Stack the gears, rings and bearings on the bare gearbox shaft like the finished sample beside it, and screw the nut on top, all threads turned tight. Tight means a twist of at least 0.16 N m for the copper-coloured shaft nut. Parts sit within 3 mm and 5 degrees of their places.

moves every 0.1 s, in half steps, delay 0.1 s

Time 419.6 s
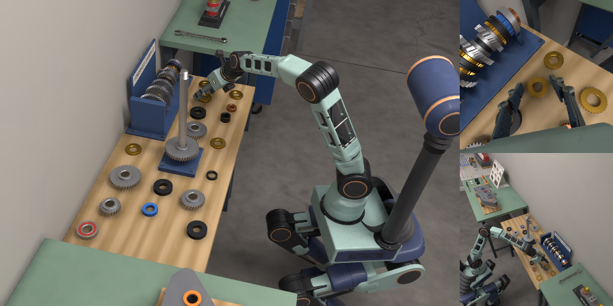C543 R501772627459581543573500569068e578685530

hold
hold
R500500500500500500474
hold
hold
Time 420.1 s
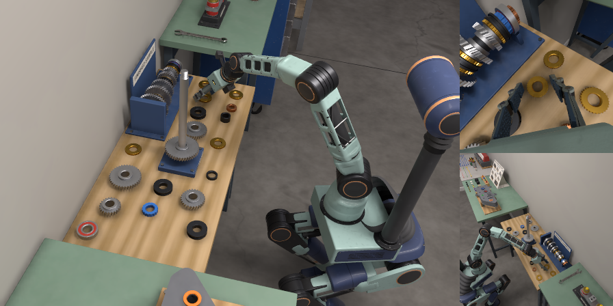C543 R501773627459581543573500569065e577685530

hold
hold
hold
R499494497
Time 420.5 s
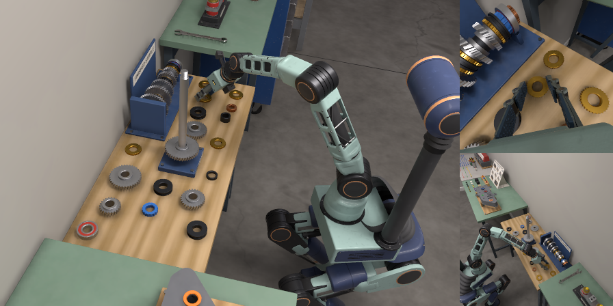C543 R501773627460581543573500569050e577685530

R497482492
R494468484500498500500
R493456477500496500500
R492442465500494500500
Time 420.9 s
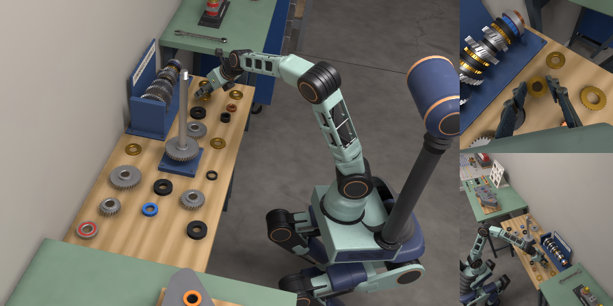C543 R500768625459581543572500569050e579684528

R490430457500492500500
R485422448500490500500
R485418444500486500500
R486414442500484500500
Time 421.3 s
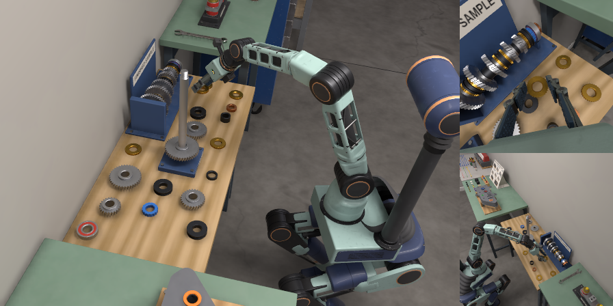C543 R497752614456581540567500574050e586680523

R485416444498484499500
R483414439500482500500
R483416439500482500500
R484418441500482500500
